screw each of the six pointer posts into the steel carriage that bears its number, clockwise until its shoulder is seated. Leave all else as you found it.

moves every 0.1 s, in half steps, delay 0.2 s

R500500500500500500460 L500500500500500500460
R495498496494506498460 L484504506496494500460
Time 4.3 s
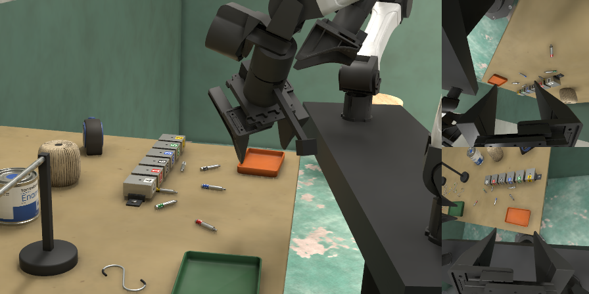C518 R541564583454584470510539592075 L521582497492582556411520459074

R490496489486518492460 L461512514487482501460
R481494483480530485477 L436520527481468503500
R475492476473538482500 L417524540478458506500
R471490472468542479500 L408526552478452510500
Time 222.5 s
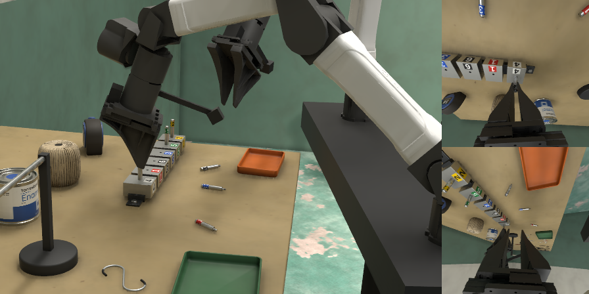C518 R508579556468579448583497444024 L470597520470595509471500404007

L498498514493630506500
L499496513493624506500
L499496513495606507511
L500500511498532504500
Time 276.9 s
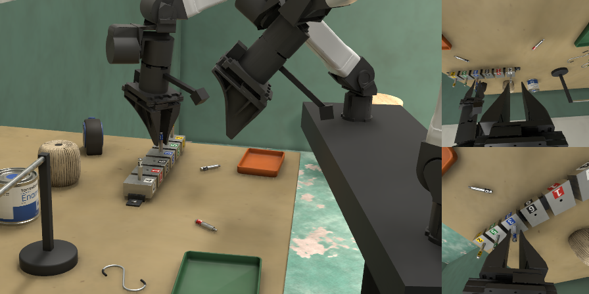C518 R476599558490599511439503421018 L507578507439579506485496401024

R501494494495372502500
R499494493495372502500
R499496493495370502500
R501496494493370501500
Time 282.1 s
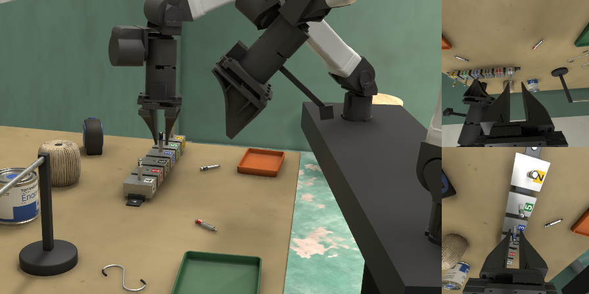C518 R477599558508598484598495518018 L507578508439579506485496401024

R500494496497474501500
R498496488499560502500
R496496498504614502500
R493494506506628502500
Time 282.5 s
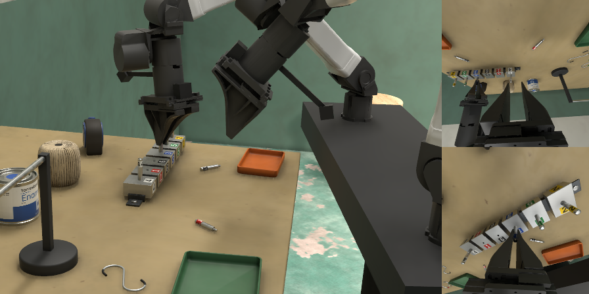C518 R477599558515598487581496559007 L507578507439579506485496401024

R494494504505628504500
R492496503505626504500
R492496503506626502500
R492496503506630502500
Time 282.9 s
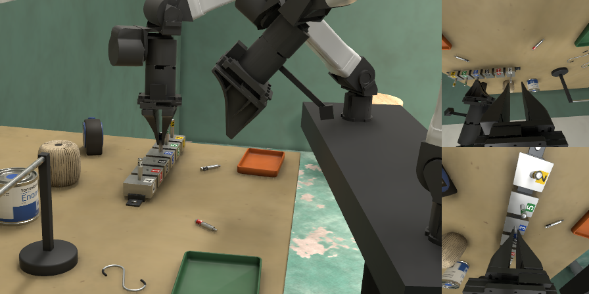C518 R476599559498599485594496467007 L507578507439579506485496401024

R492494503505628504500
R494496504505628504500
R496496505506628502500
R498496506506628502500
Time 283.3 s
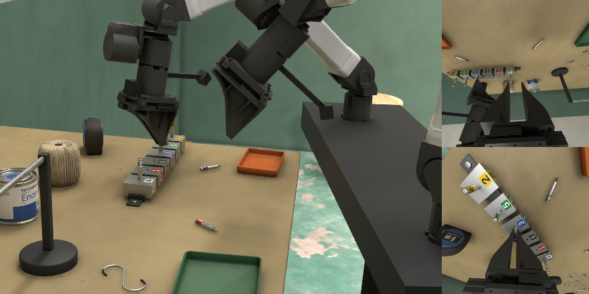C518 R476599559488599495534499406007 L507578507439579506485496401024

R499494506506628502500
R499496506506628501500
R499496506508628501500
R500494504508628501500
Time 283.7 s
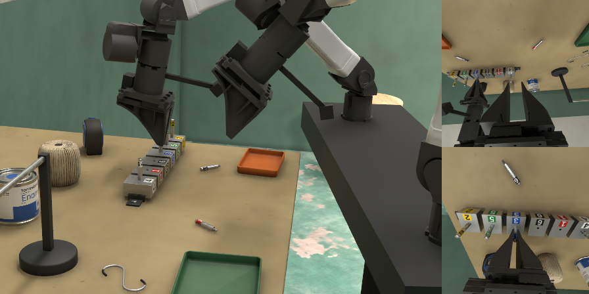C518 R476599559490599509450503414007 L507578507439579506485496401024

R503494499506626501500
R504494495504610502511
R497494501501530503500
R493496506497440501500
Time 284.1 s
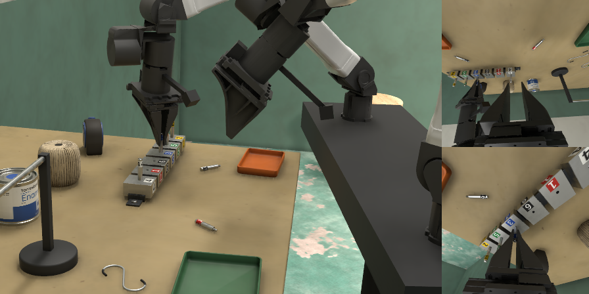C518 R476599558501598517402504479015 L507578508439579506485496401024

R499494497496386500500
R500494489493374501500
R496494494493372501500
R498494495493370501500
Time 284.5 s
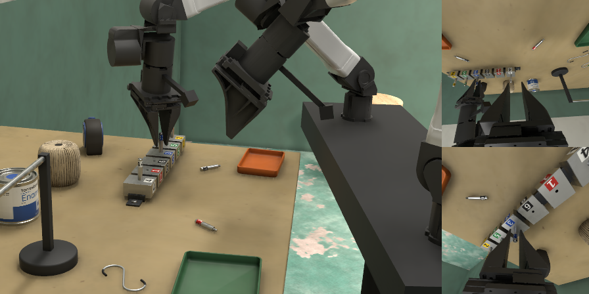C518 R476599558494599514423504437018 L507578508439579506485496401024

R498494495493372501500
R497496492492372503500
R497496492492370503500
R499496493493372501500
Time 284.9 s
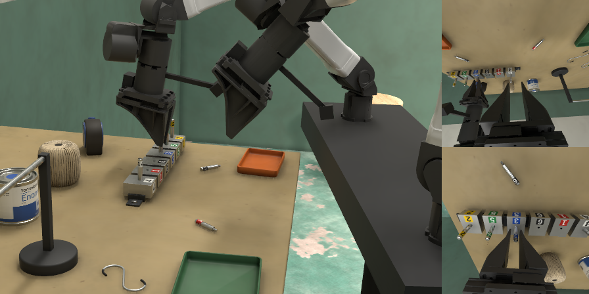C518 R476599558488599498510500401018 L507578508439579506485496401024

R502496494496372500500
R504496495494372499500
R502496494494374499500
R502496494492374499500
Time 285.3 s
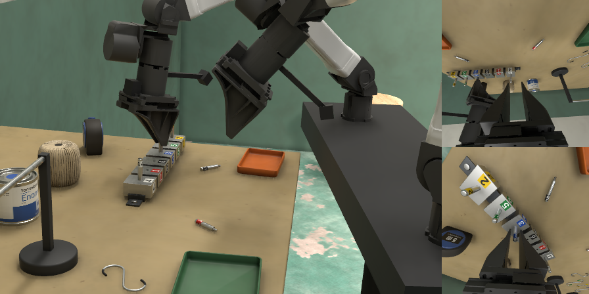C518 R477599558494599488577497437018 L507578508439579506485496401024

R502496494491374500500
R500496496491372500500
R497496501493374501500
R499494506496384500500
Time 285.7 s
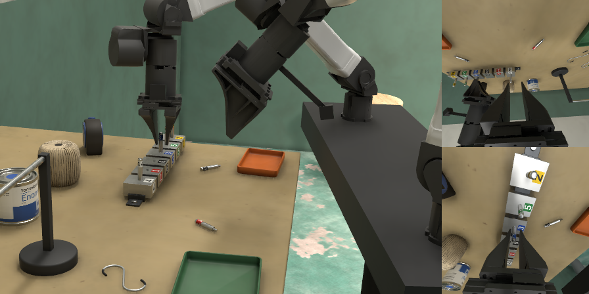C518 R477600558508598484598495518018 L507578508439579506485496401024

R499494502497424501500
R501494503
R501494503500494500500
R501494503500498500500
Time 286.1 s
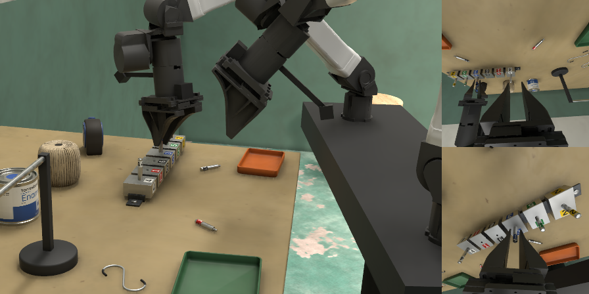C518 R476600559517598489567496574018 L507578508439579506485496401024

hold
R497492501499508502482
R500494496501548503500
R501494492502594501500
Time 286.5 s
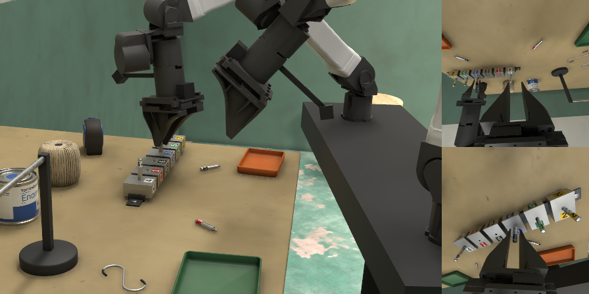C518 R477600559517598490566496575017 L507578508439579506485496401024

R497494501504622502500
R493492506506628502500
R495492502506628502500
R495492502505630504500
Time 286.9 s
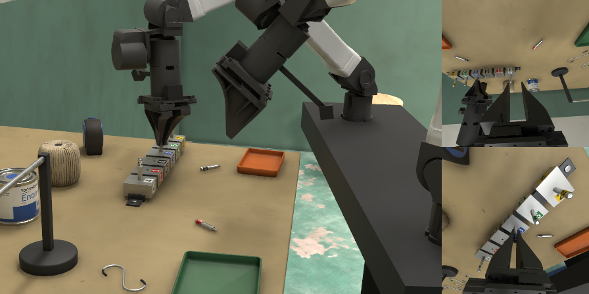C518 R476600559508598484598495521007 L507578508439579506485496401024

R495492502505628504500
R495492502505628504500
R495492502505630504500
R495492502506628502500
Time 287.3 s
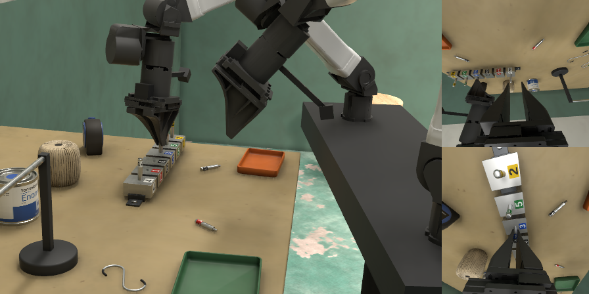C518 R476600559492599489571498430007 L507578508439579506485496401024

R497492503506628502500
R500492504506626502500
R500492504506628502500
R499492506506628501500
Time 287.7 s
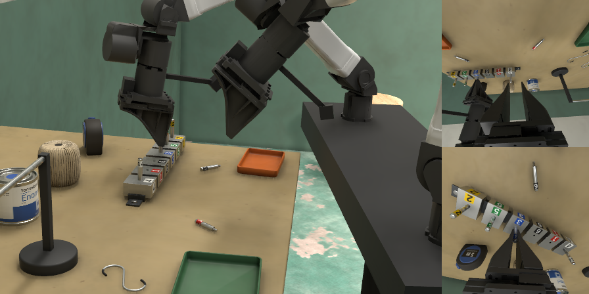C518 R476600559487599500502501400007 L507578508439579506485496401024

R499492506506630501500
R500492504508628501500
R503492499506628501500
R504490495504610500511
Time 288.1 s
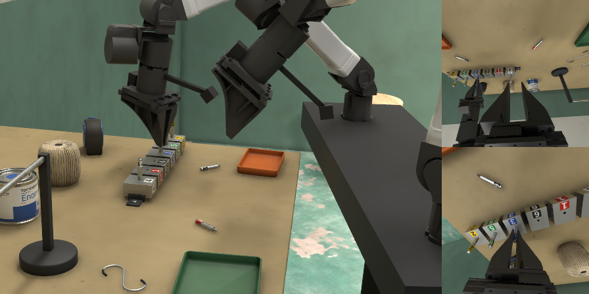C518 R476600559493599513425504434007 L507578508439579506485496401024

R499490502501528503500
R493492506498440504500
R498494495495386502500
R503492488494372499500
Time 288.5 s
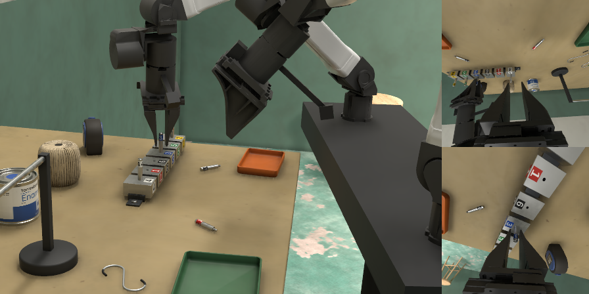C518 R476600559498599517407504465018 L507578508439579506485496401024

R499492493494372499500
R496492494493372501500
R494496493492372503500
R497500492492370503500
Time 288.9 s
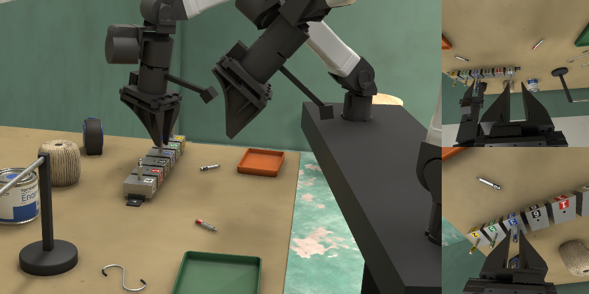C518 R477599558489599508457503410018 L507578508439579506485496401024

R499500493493370501500
R502500494496372500500
R504498495496372500500
R506498496494372499500
